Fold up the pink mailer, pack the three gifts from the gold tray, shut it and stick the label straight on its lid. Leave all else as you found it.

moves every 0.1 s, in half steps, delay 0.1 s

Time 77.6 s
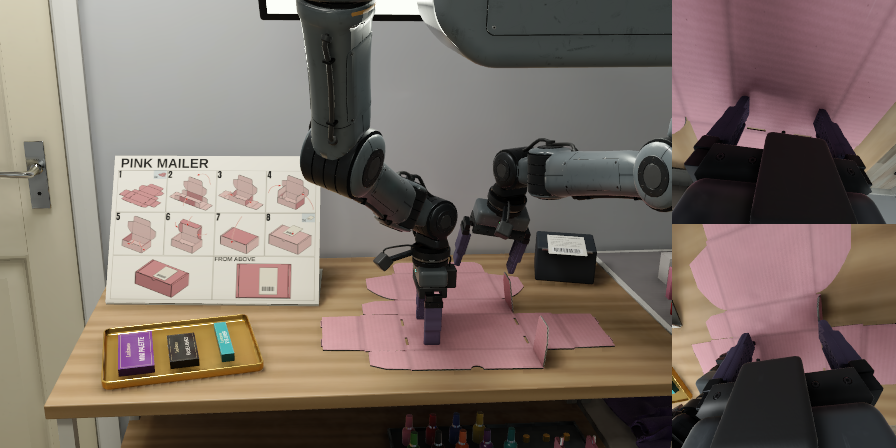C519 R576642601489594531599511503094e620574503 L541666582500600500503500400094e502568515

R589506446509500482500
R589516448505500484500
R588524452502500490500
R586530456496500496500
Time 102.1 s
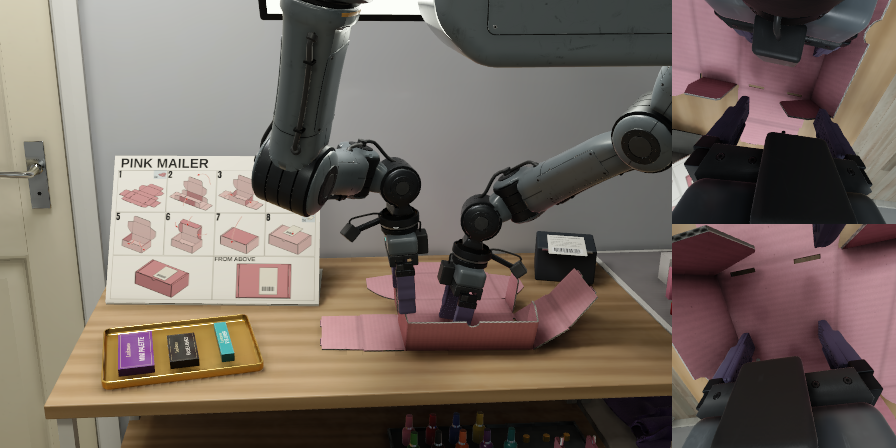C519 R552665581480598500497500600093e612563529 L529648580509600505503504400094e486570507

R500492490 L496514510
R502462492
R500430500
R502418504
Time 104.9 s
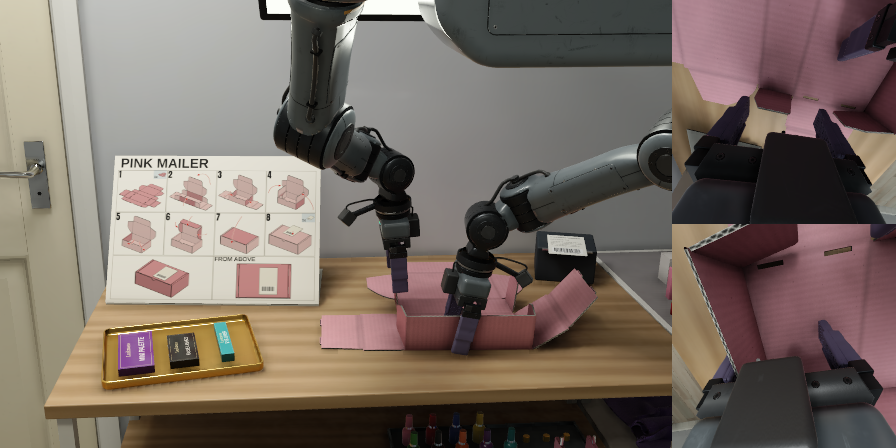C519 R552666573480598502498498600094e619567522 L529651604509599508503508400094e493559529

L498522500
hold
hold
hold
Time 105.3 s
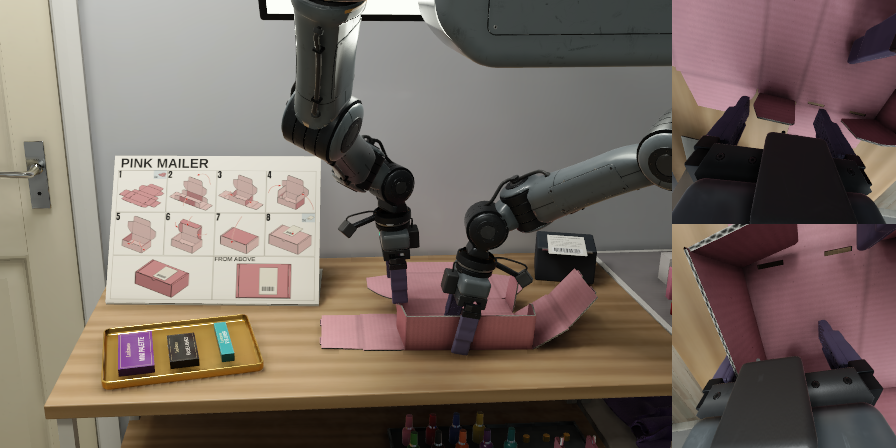C519 R552666573480598502498497600094e619567522 L529655605509599509503509400094e495559530

L500514498498500500500
L500526496496502500500
L500518490496502502500
L499504486
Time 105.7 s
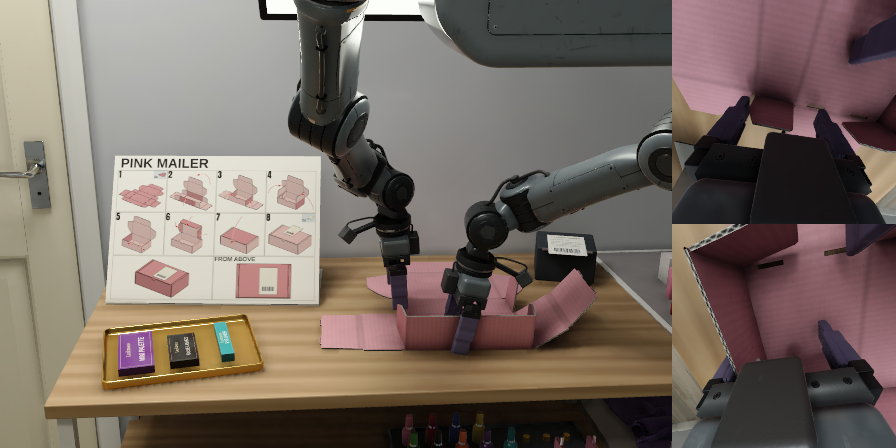C519 R552666573480598502498498600094e619567522 L529659604509599507502507400094e497557532

L499500480496500500500
L497500478
L497496476492502500500
L497492472490502500500
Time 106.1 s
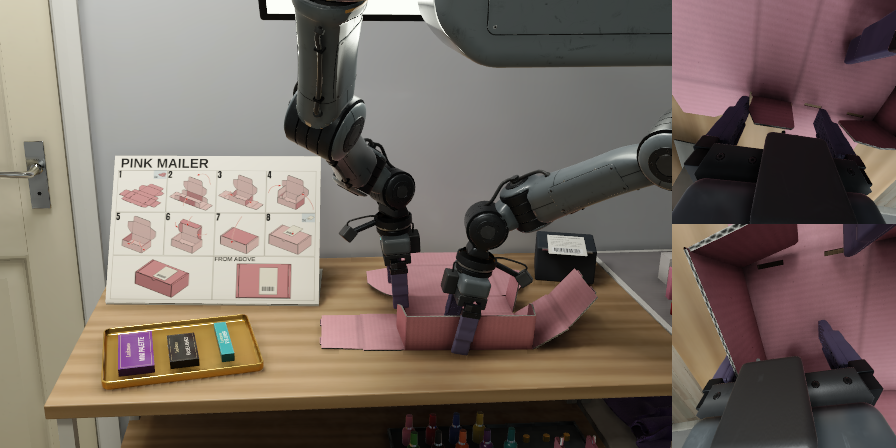C519 R552666573480598502498498600094e619567522 L529657603509599506502506400094e495559530

L495486470490502502500
L496484466488502501500
L496482462486500499500
L498482460486500499500
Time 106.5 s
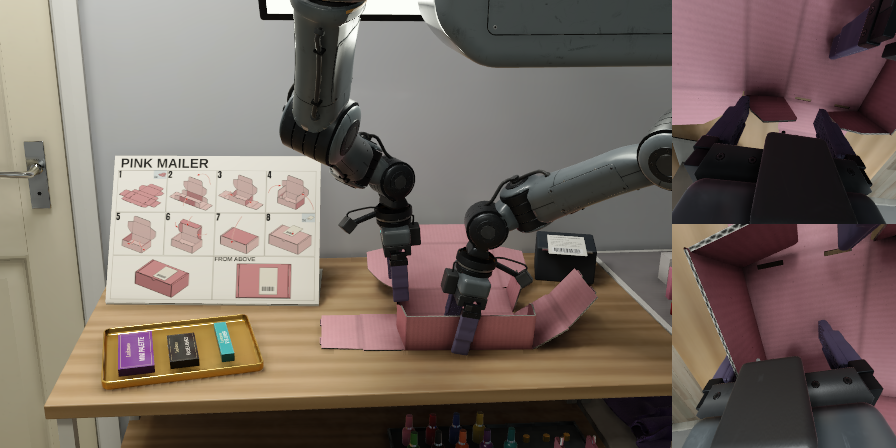C519 R552666573480598502498498600094e619567522 L529651598509600500502499400094e493560528

L496484456
L498488454492502502500
L496496454
L496502456
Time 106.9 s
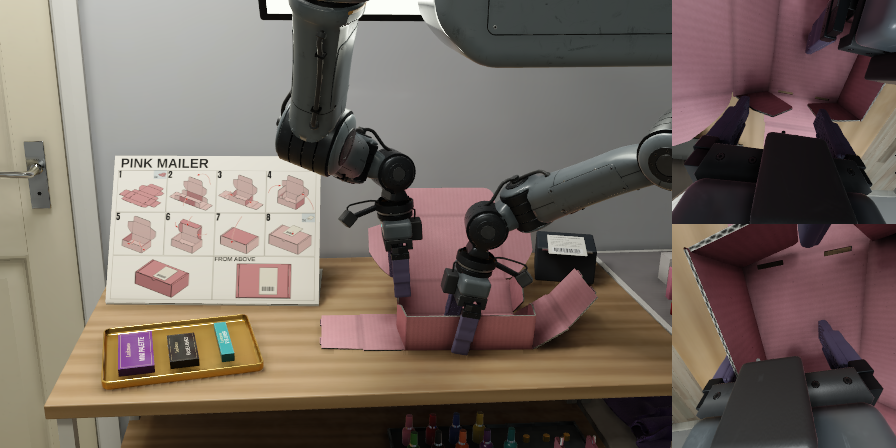C519 R552666573480598502498498600094e619567522 L529648590509600497501497400094e492563522

L496506456
L498512458e501516470
L498516462
L498518466496500500487
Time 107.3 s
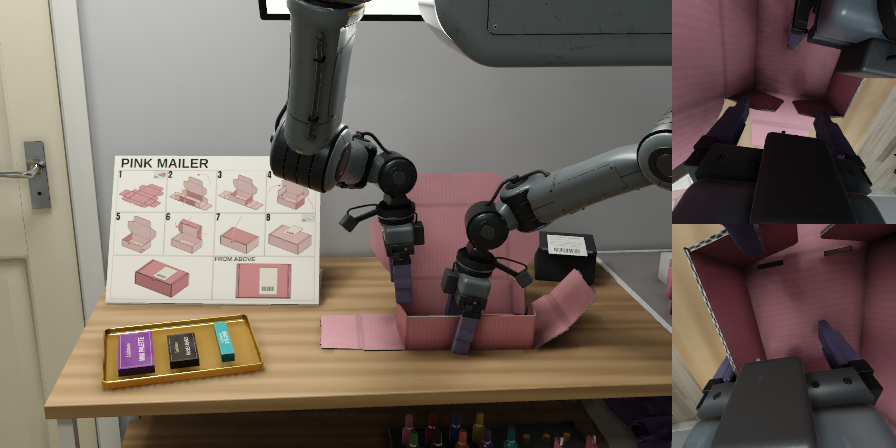C519 R552666573480598502498498600094e619567522 L529649583509600498501497400094e490567515

L499520476500500502500
L501520484504498504478
L502518490
L505518488498500500500
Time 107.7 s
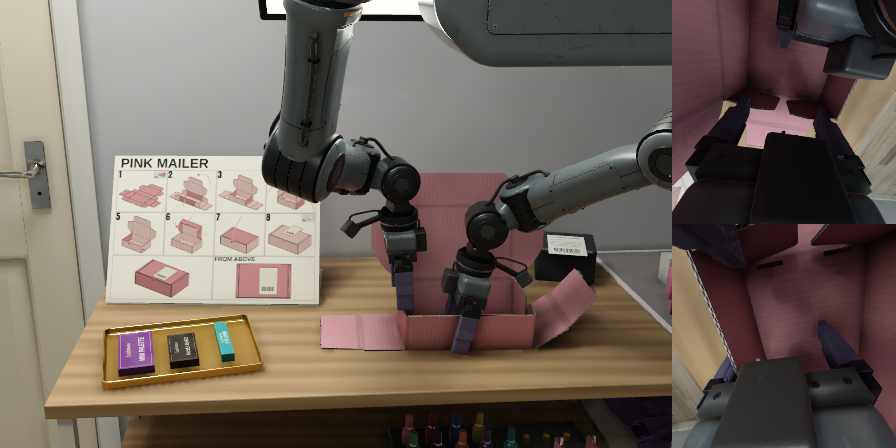C519 R552666573480598502498498600092e619567522 L529650581507600500502500400078e489568512

L506514492
R500512496 L504514492500500500500
R500488498
R498456502494500502500
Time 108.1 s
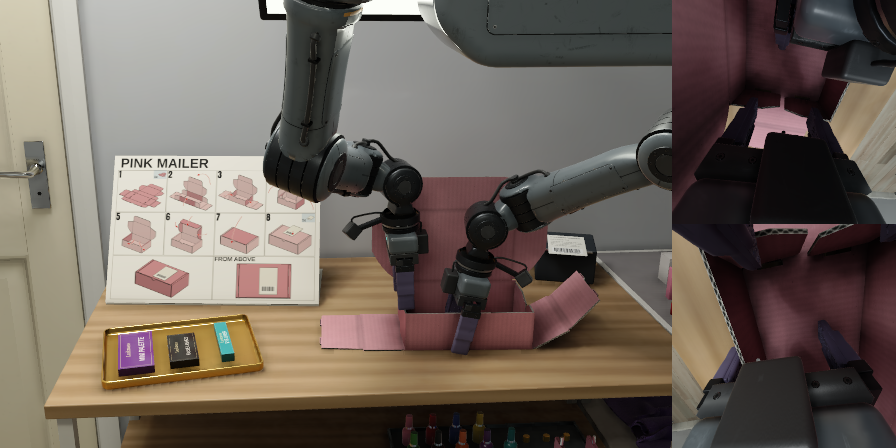C519 R552663573480598501498499600094e619567522 L530650581507600500502500400072e489569512

R498424506
R502412504498502502500
R510418502498508502500
R518432503498518502494
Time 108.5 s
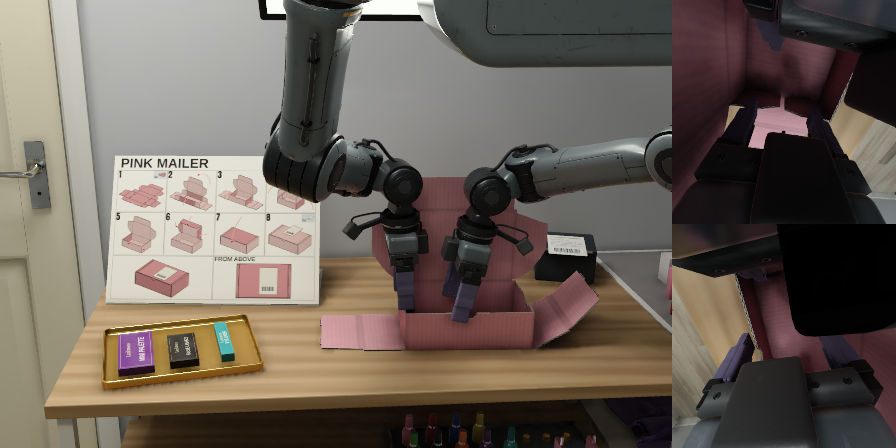C519 R552647574478598500501500600094e622569520 L530650581507600500502500400072e489568512

R532458503496530502500
R544480504496542504489
R550492502496550504500
R552498502494552504495
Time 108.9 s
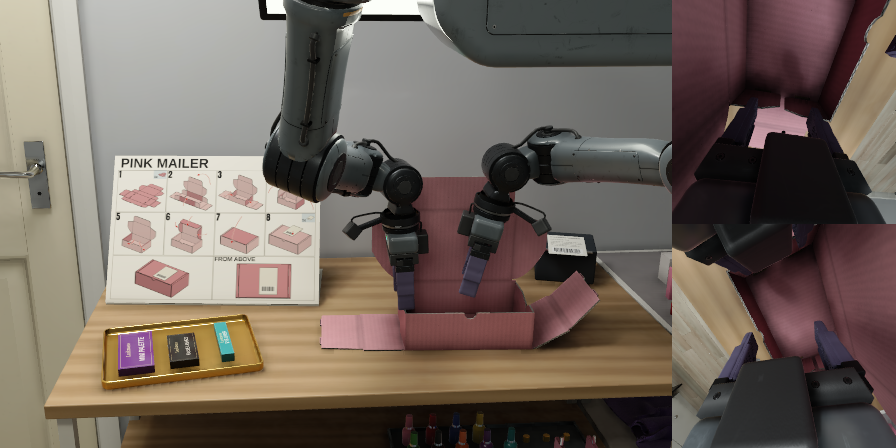C519 R560641576477597505530503595083e626572512 L530650581507600500502500400072e489568512

R550498504496552506500
R550498504496552504496
R550500502496552504500
R550498504496550506495
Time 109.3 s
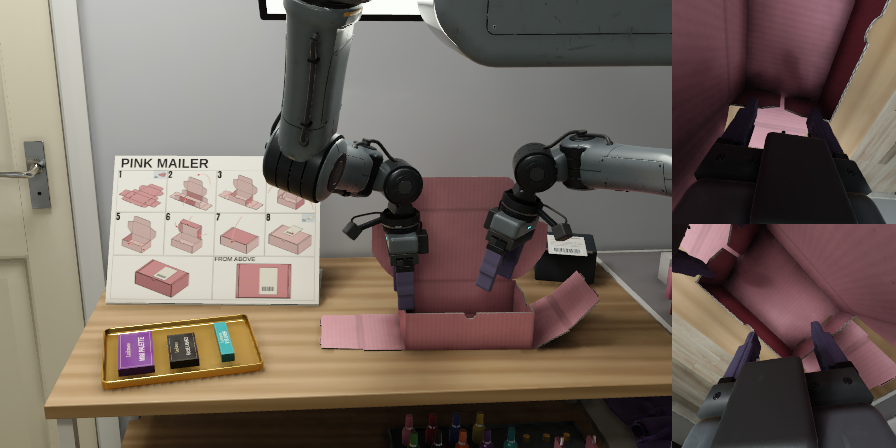C519 R571640577476596511565508575074e630574502 L530650581507600500502500400072e489568512

R552498504496550504500
R550498506496552504495
R548498504496552504500
R548498504496552506495
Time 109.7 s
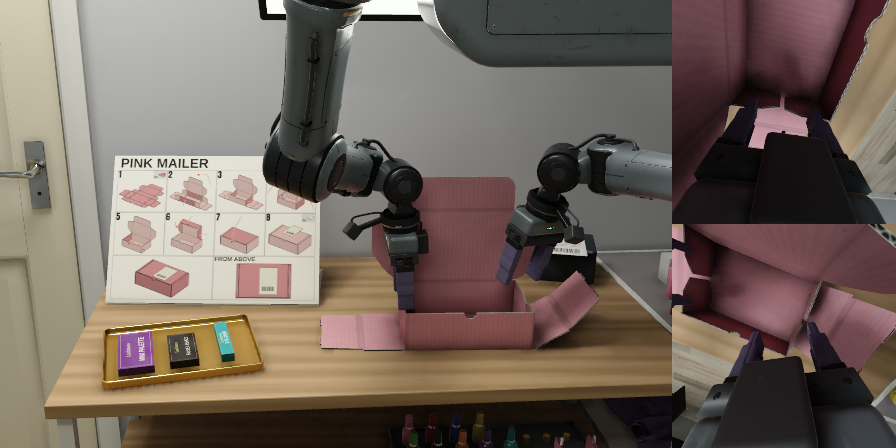C519 R583639579478596517591513540059e631575493 L530650581507600500502500400072e489568512

R550498504496552506500
R554498505496548504490
R562496505498540504500
R574492505498530506485
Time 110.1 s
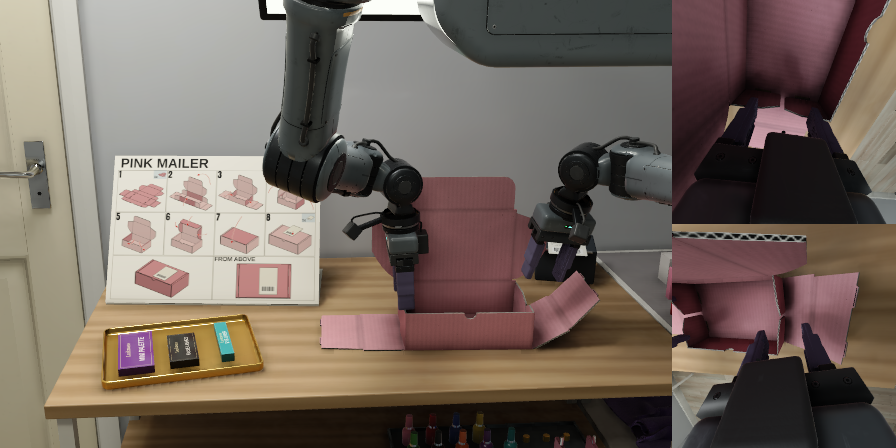C519 R596638580481596522598518507042e630576486 L530650581507600500502500400072e489568512

R586488508498516506500
R594488508500506506490
R594502506500500508500
R584520504500500508500
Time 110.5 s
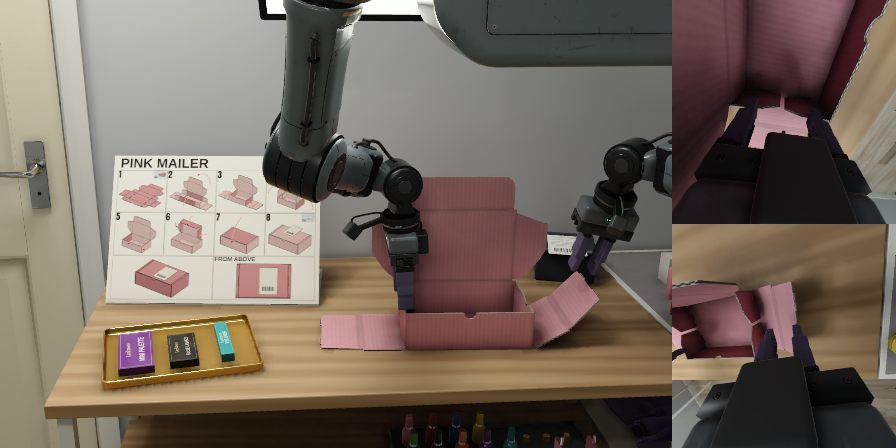C519 R614637582477595522597523502025e626576487 L530650581507600500502500400072e489568512

R564534503500500504500
R544540500500500502500
R522526499
hold
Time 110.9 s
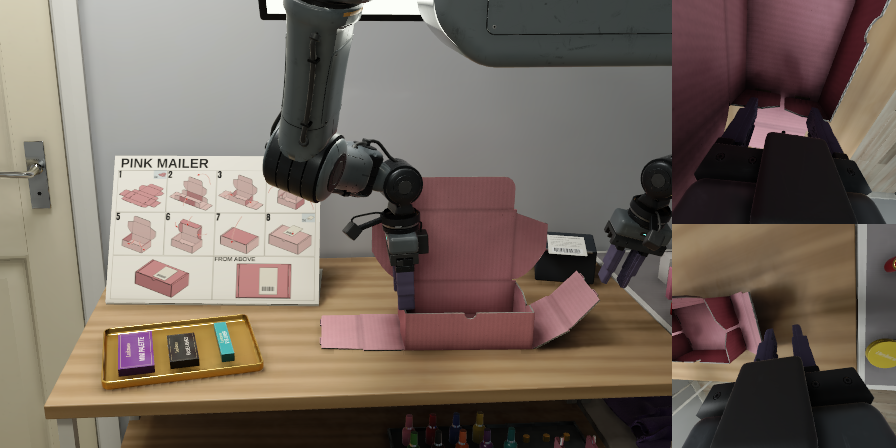C519 R624644583474594522597526502025e632575489 L530650581507600500502500400072e489568512

hold
hold
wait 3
R500502496
hold
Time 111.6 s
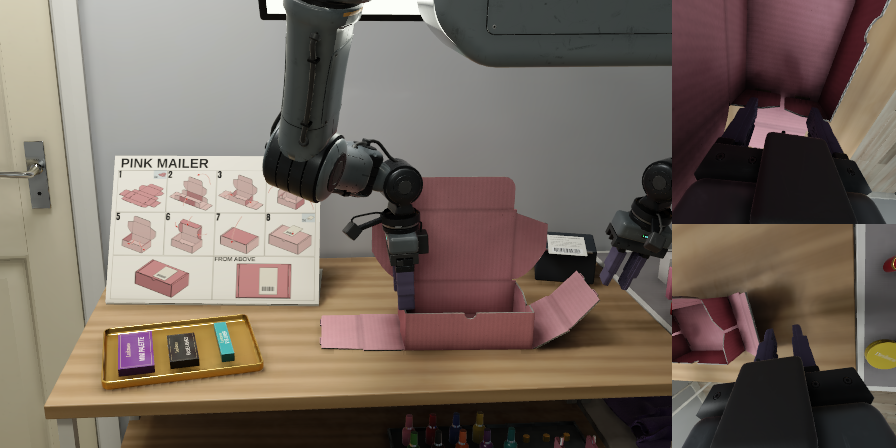C519 R624644583475594522597526502025e632575489 L530650581507600500502500400072e489568512

hold
hold
R498532496
R492556494500502500508
R480540491
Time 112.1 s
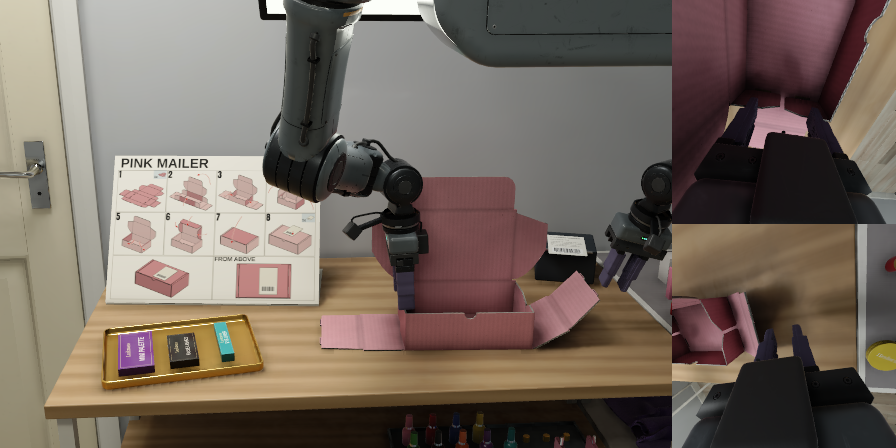C519 R623650582475594522597526501025e634575488 L530650581507600500502500400072e489568512

R468508495500500500519
R460480496
R454462498500500500521
R446454497500500496500
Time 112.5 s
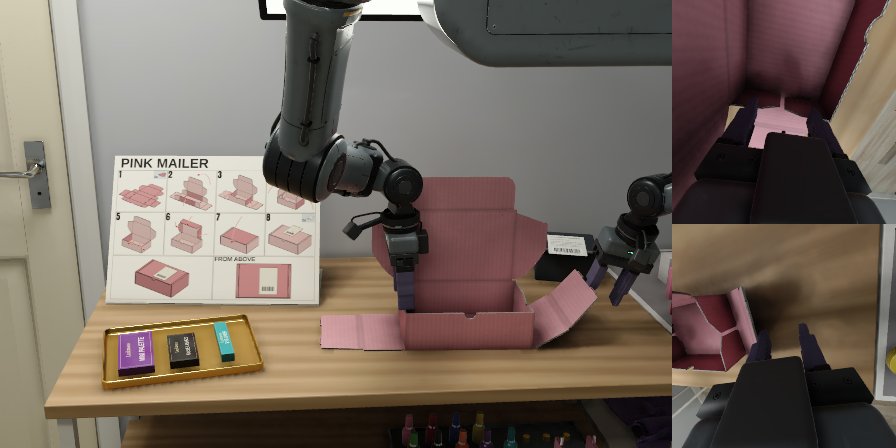C519 R615648582475594523597526501051e630576486 L530650581507600500502500400072e489568512

R440452497500500492508
R434458501503502486500
R428468505507502484500
R426482505511502482500
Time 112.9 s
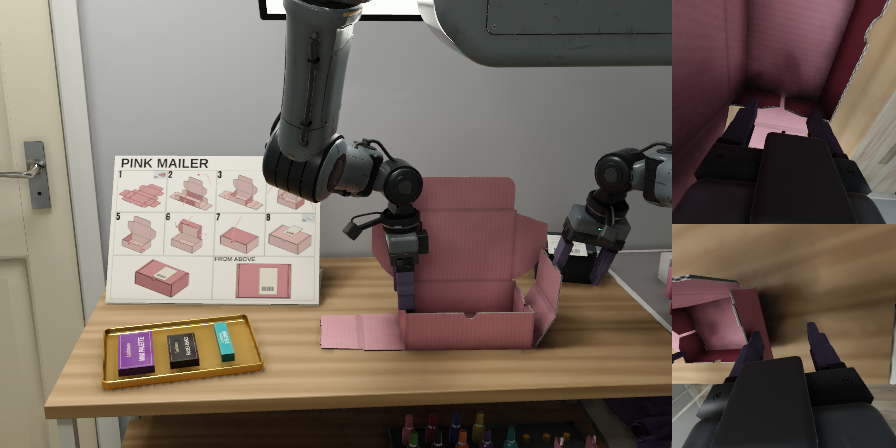C519 R599638582484595525599517501063e630576484 L530650582507600500502500400071e489568512

R426492505513502483500
R432510503515500481500
R442528501517500481500
R460546500519500489500
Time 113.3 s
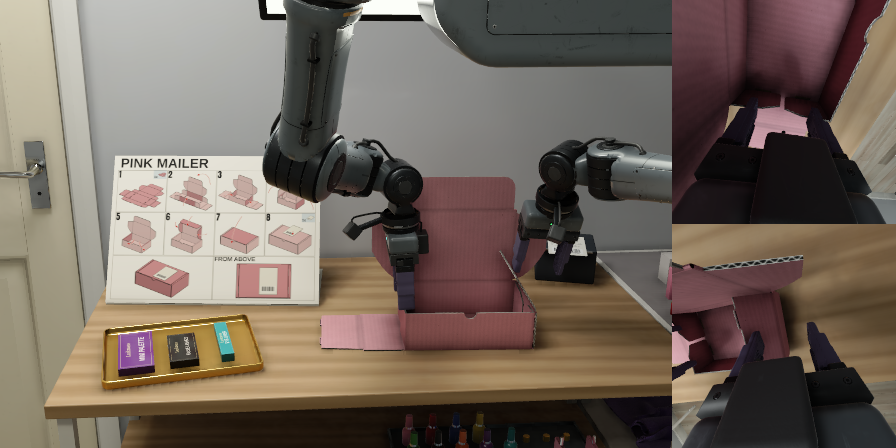C519 R586638584497594534600503501063e644573497 L530650582507600500502500400071e489568512

R470558501518500499500
R484562501518500505500
R492556504518500509487e504498510
R500542504515500515500
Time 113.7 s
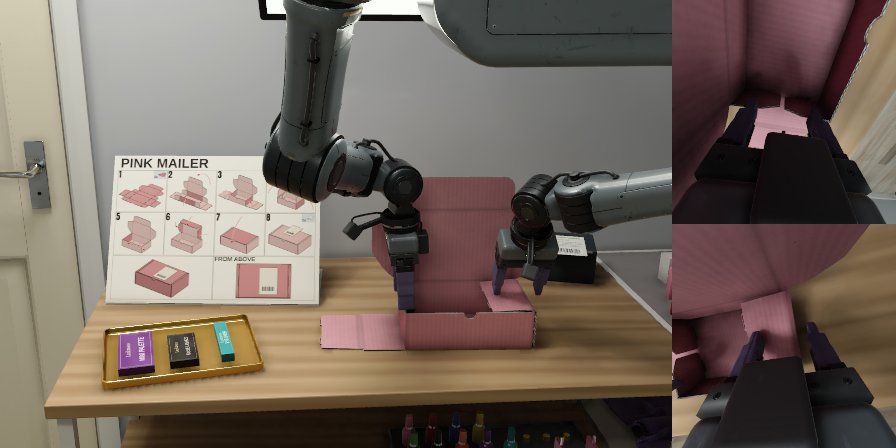C519 R581650585498588548600502500064e646571503 L530650582507600500502500400071e489569512

R504528504513500519481
R504530502511500513500
R504536502510500504491
R502534500
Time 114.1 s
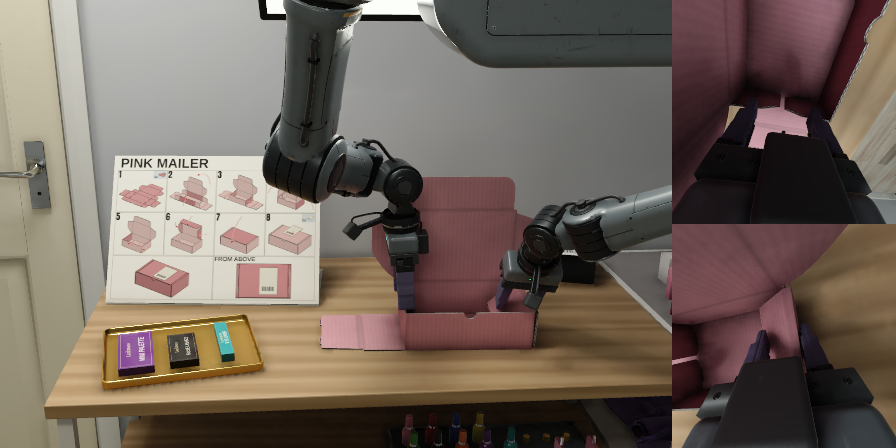C519 R581657586489582556599512501043e645572501 L530650582507600500502500400071e489569512

R504526498500500498489
R506514498
R502502498500500496490
R508498496500500492490
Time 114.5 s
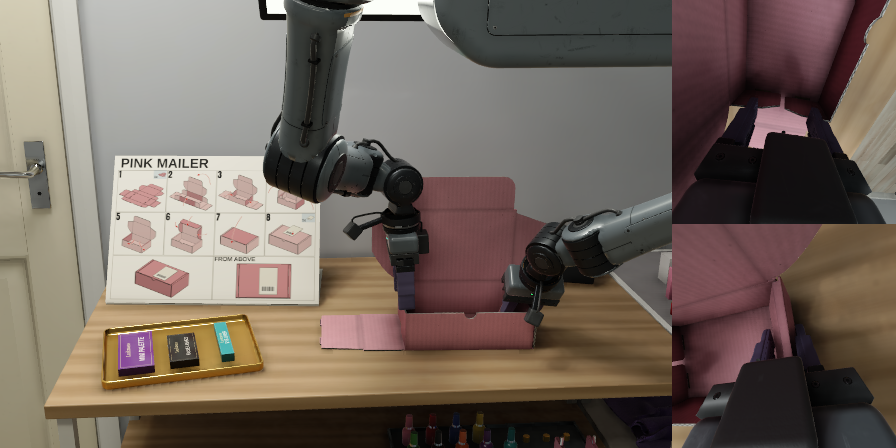C519 R582662587490581557599511501028e644572501 L530650582507600500502500400071e489569512

R508494496499500488490
R512494497499500484500
R514496497499500484500
R512500497499502488500
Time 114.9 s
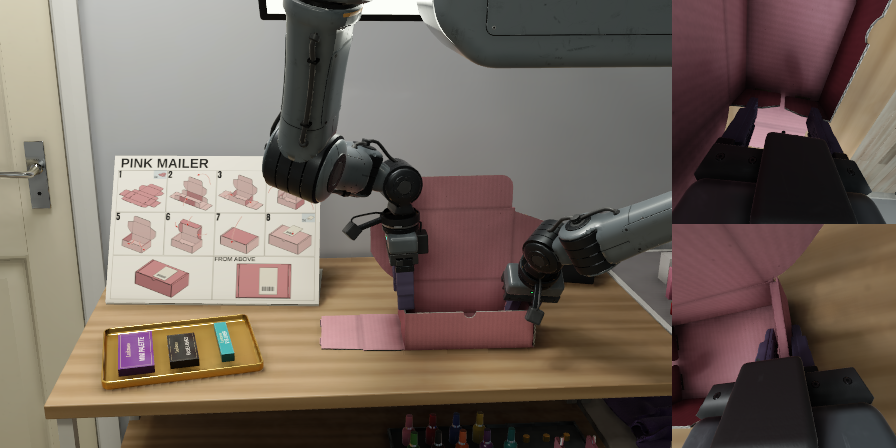C519 R583660587497582558600503502020e644572502 L530650581507600501502500400071e489569512

hold
hold
R508500498500502496490
R508500498500502496490
